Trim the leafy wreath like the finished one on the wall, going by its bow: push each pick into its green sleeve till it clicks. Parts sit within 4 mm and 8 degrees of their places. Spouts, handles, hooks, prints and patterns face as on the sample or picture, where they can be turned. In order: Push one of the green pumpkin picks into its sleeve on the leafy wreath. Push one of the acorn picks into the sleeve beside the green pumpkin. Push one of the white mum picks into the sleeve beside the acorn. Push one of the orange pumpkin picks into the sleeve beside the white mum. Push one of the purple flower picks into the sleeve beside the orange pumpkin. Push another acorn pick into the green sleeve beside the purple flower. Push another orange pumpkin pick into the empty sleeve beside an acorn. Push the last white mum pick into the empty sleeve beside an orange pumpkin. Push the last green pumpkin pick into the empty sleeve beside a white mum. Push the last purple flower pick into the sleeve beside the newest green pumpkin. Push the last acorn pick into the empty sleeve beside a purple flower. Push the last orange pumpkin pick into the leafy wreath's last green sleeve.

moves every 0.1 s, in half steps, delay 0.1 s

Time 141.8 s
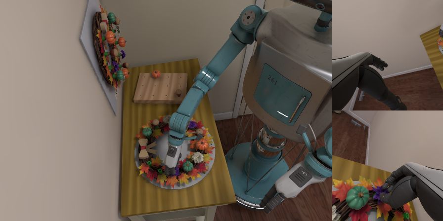C552 R485737354500600500453500412011t515535622i521559623m504562624e526693441 L563673303500600500583500556096t515512623i521394624m504394625e649622284

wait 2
R503522505502500499500
R501502502500500500500t501497500i500505501m500504501
R500498500t501486502i500514502m500511502
Rt500479502i500519502m500514502
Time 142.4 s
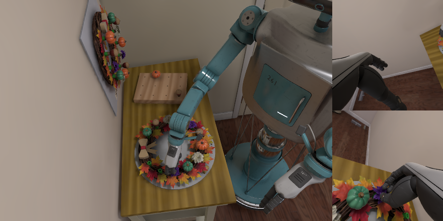C552 R485737354500600500453500411010t515536623i521559624m504563624e526694441 L562673303500600500583500556096t515512623i521394624m504394625e649622284

R502502499t500482501i500516501m500515501
R501506497m500510500
R499510498t500496500i500503500m500504500
R500512500
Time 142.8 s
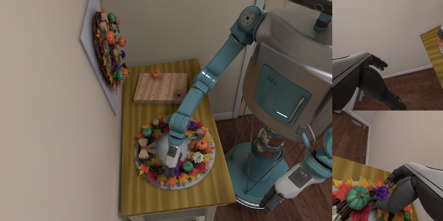C552 R486738354500600500453500412048t515516624i521579625m504579625e526694441 L562673303500600500583500556096t515512623i521394624m504394625e649622284

R501514502
R500516500
R500518500m500499500
R501518502
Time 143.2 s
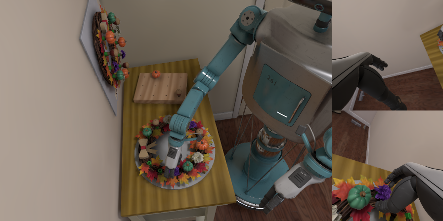C552 R485740354500600500453500412051t515514624i521579626m504580625e527694441 L562673303500600500583500556096t515512623i521394624m504394625e649622284

hold
R500504500
hold
Rt500505500i500495500m500499500
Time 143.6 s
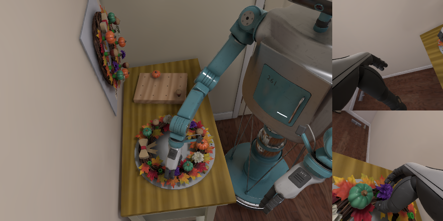C552 R485742354500600500453500412051t515514624i521579626m504580626e527694441 L562673303500600500583500556096t515512623i521394624m504394625e649622284

hold
Rt500505500i500498500
Rt500501500i500499500
Rt500503499i500496499m500498499
Rt500507499i500493499m500497499
Rt501510498i500492499m500496499
hold
Rt501510499i499493499m500496500
Rt500509499i499492499
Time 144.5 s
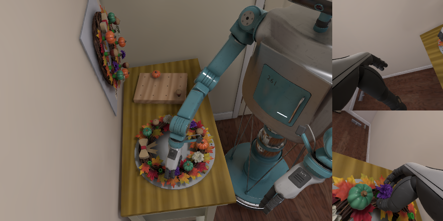C552 R485742354500600500453500412041t515520624i521575625m504578625e527694441 L562673303500600500583500556096t515512623i521394624m504394625e649622284

Rt500509499
hold
Rt501510498m500496499
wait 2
R502498499i500492499
R502494499
R502490499t500505499i500494499m500498500
Rt500506499
Rt500507499i500494499m500498500
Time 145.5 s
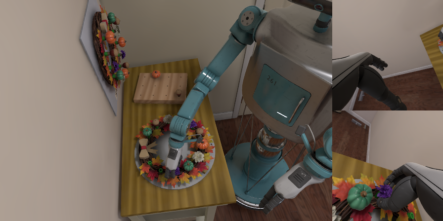C552 R486742354500600500453500412038t515522624i521573625m504576625e527694441 L562673303500600500583500556096t515512623i521394624m504394625e649622284

Rt500509499i500494499
R499496498i500494499
Rt501510498i500493498m500497499
Ri500493499
Rt500506499i500496500m500498500
Rt500502500i500499500m500500501
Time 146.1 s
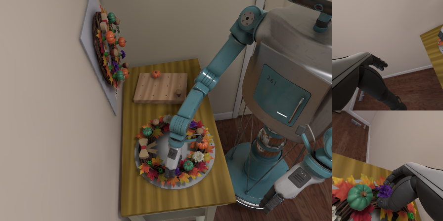C552 R486741354500600500453500412036t515522624i522572625m504575625e527694441 L562673303500600500583500556096t515512623i521394624m504394625e649622284

Rt500499500i500501500m500501500
Rt500498500i500502500m500502500
Rt500497500i500503500m500503500
Rt500497500i500504500m500503500
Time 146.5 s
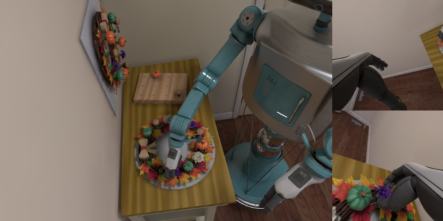C552 R486741354500600500453500412039t515521624i522573626m504576625e527694440 L562673303500600500583500556096t515512623i521394624m504394625e649622284

Rt500497500
Rm500500499
R501496502t500496500i500503500m500501500
R501478502
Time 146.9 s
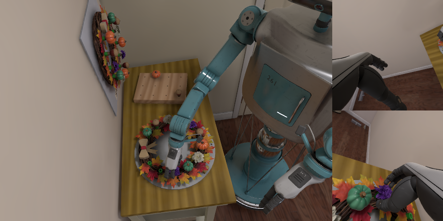C552 R486741354500600500453500412045t515518624i522577625m504579625e527694440 L562673303500600500583500556096t515512623i521394624m504394625e649622284

R501456506500502500500
R499432523500508500500
R502420545500514500500t500502500i499498500m500497500
R504422569500520500500t501505500i499497500m500498500
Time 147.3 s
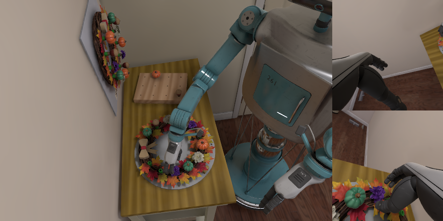C552 R486730357500600500450500413049t515515624i522579625m504580625e526694443 L562673303500600500583500556096t515512623i521394624m504394625e649622284

R506432586499524498500t500502500i500498500m500498500
R505442596501526497500
R505450600502530499500t500499500
R505458605502532499500t500499500
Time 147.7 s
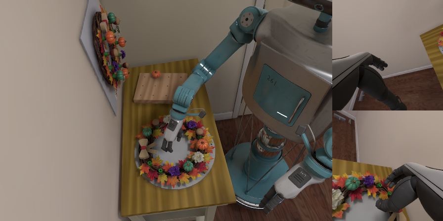C552 R487716375500600499436499423044t515518624i521576626m504577625e525695455 L562673303500600500583500556096t515512623i521394624m504394625e649622284

R506466606502532499500
R505474609502534499500
R505480612502536499500
R505488612502538499500
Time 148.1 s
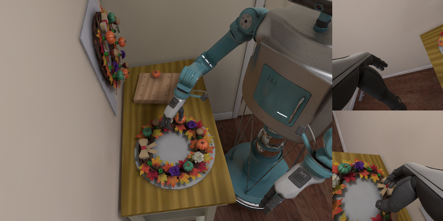C552 R488710397500600499420499440045t515517624i521576626m504577625e528696470 L562673303500600500583500556096t515512623i521394624m504394625e649622284

R505496612502538499500
R506506613502536499500
R506512613502536499500
R506520611502536499500
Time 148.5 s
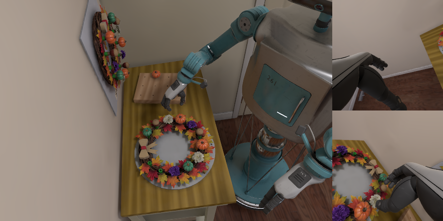C552 R490709420500600499407500463045t515517624i521576626m504577625e536696487 L562673303500600500583500556096t515512623i521394624m504394625e649622284

R507528608502536499500
R506536606500534500500
R504542603500532500500
R505548600502530499500
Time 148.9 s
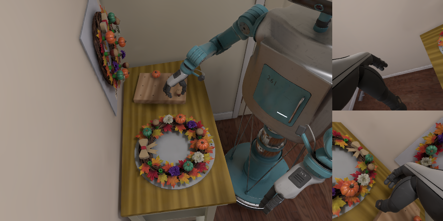C552 R491715442500600499401500487045t515517624i521576626m504577625e550694502 L562673303500600500583500556096t515512623i521394624m504394625e649622284

R506554597503528501500
R506558593503524501500
R505558587503520501500
R504548569500514500500
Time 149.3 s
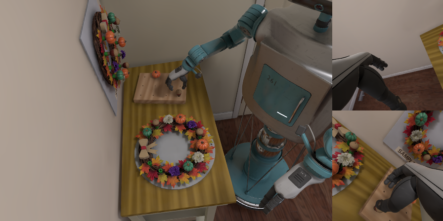C552 R492726462500600500400500506045t515517624i521576626m504577625e568691509 L562673303500600500583500556096t515512623i521394624m504394625e649622284

R504534548500510500500
R502518524
hold
hold
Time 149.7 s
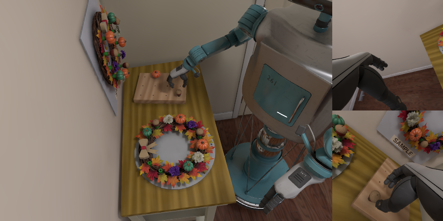C552 R493732471500600500401500512045t515517624i521576626m504577625e577690511 L562673303500600500583500556096t515512623i521394624m504394625e649622284

R499502498
R499518498
R501534497e504504495
R501544497
R499542498t500503500i500497500m500497500
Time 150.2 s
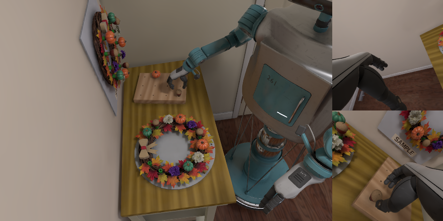C552 R493736470500600500401500512045t515517624i521576626m504577625e577691510 L562673303500600500583500556096t515512623i521394624m504394625e649622284

R499534498t500505500i500495500m500495500
R499522498i500495500m500495500
R500512500t500504500i500495500m500495500
Rt500504500i500495500m500495500
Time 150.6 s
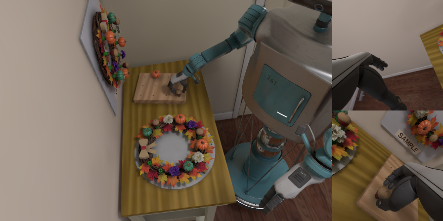C552 R493743470500600500401500512037t515521624i521572626m504573625e578692508 L562673303500600500583500556096t515512623i521394624m504394625e649622284

Rt500504500m500496500
Rt500500499i500499500m500499500
Rt500504499i500497499m500499499
Rt501507499i499495499m500498499
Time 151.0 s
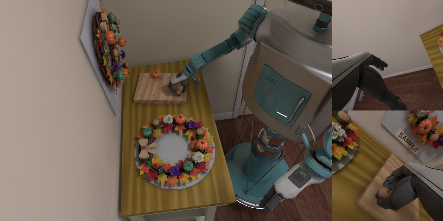C552 R493743470500600500401500512030t515523624i521568626m504569626e578692508 L562673303500600500583500556096t515512623i521394624m504394625e649622284

hold
R500490500t501507499i500495499m500498500
R500470500t500507499i500494499m500497500
R499444498500498500500t500508499
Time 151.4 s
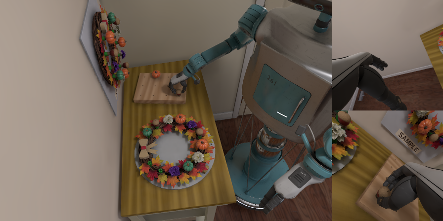C552 R493743470500600500401500512028t515525624i521568625m504568625e578692508 L562673303500600500583500556096t515512623i521394624m504394625e649622284

R498418497500494500500
R497404481500488500500e461474529
R492406461500482500500t501506499i500496499e441476521
R486426434500478500500t500505499e423488506
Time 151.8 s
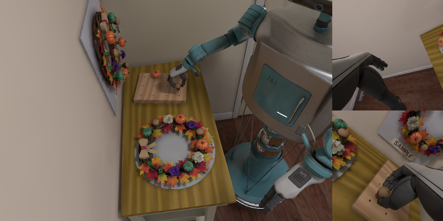C552 R492728468500600500400500508028t515525625i521567626m504568626e574689512 L562673303500600500583500556096t515512623i521394624m504394625e649622284

R481454412500474500500t500504499i500497499m501498499
R478478398500472500500t500503499
R477492392500470500500t500503499i499498499m500499499
R477498389499470498500t501505499
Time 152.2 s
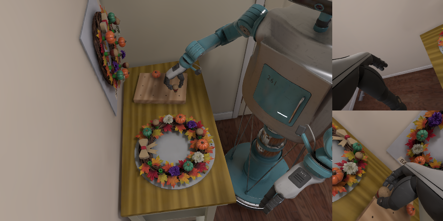C552 R489717452500600500401500490029t515524625i522567625m504567625e556688511 L562673303500600500583500556096t515512623i521394624m504394625e649622284

R478500391499468498500t501509498i500496499m500498499
R477500389498466501500t501511498i500493499m500497499
R477500389498464501500t501511498m500496499
R477500389498464501500
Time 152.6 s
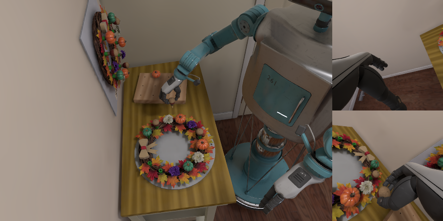C552 R484716429500600501405500468028t515525624i521567625m504568625e540690499 L562673303500600500583500556096t515512623i521394624m504394625e649622284

R477500389497466499500
R477500389497466499500t500509498
R477500389498466501500t500507498i499495498m501497499
R480500390498468501500t500506499i499495499
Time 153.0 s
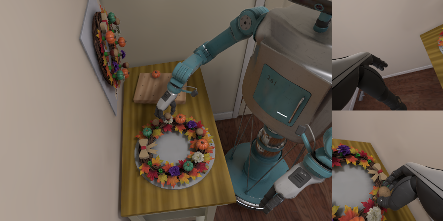C552 R479716407500600501416501446027t515525624i521567626m504567625e528693482 L562673303500600500583500556096t515512623i521394624m504394625e649622284

R480500390498468501500i500496499m500498500
R478500391498470501500t501509499i500495499
R477500389498472501500t501509498m500497499
R478500391497476499500t501508499
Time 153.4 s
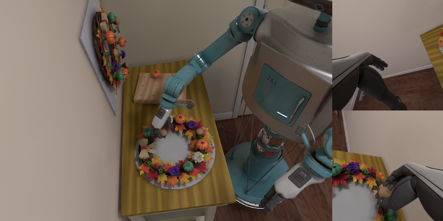C552 R474716384500600501431500428028t515524624i521567625m504567625e521691463 L562673303500600500583500556096t515512623i521394624m504394625e649622284

R479502393497478499500t501506499i500496499m500498499
R483506407498482501500t500505499
R486510430498488501500t500505499i500497499
R491510459498494501500t500504499
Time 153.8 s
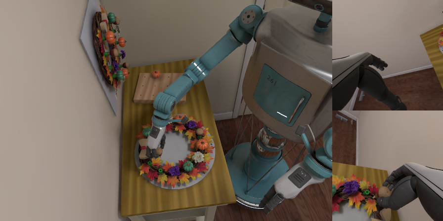C552 R470717362500600500443500418028t515524625i522567625m504567625e516685444 L562673303500600500583500556096t515512623i521394624m504394625e649622284

R497506483
Rt500506499
R500502500t501508498i499496499
Rt501509498i499495499
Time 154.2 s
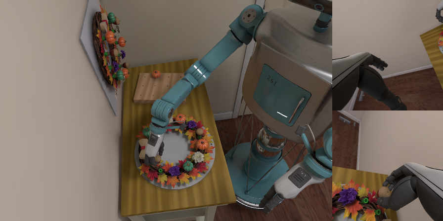C552 R469718357500600500445500416028t515524624i522567625m504567625e516683439 L562673303500600500583500556096t515512623i521394624m504394625e649622284

Rm501497499
R500504500t501509498i500494499
R500522500
R501542497501500502500
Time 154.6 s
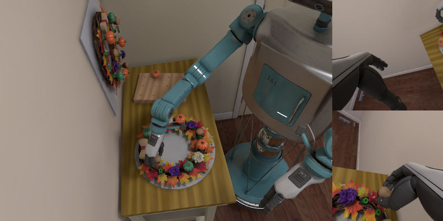C552 R469718357500600500445499416027t515525624i521567625m504567625e516683439 L562673303500600500583500556096t515512623i521394624m504394625e649622284

R501556497m500497499
R500560496t501510498i499493498m500496499
R499558498t501517496i499489497m500494498
R500550500t502524493i499484495m500492497
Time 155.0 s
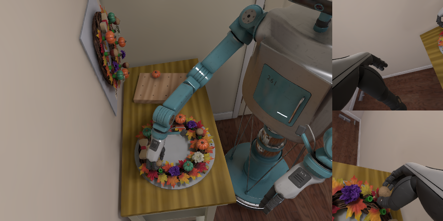C552 R469729356499600500445500416027t515525624i522567626m504567625e519686438 L562673303500600500583500556096t515512623i521394624m504394625e649622284

R500538500t503528491i499482494m500490497
R500528500t503528490i499481493m500490496
R502524503502500499500t503529490i499480493m500489496
R505526504
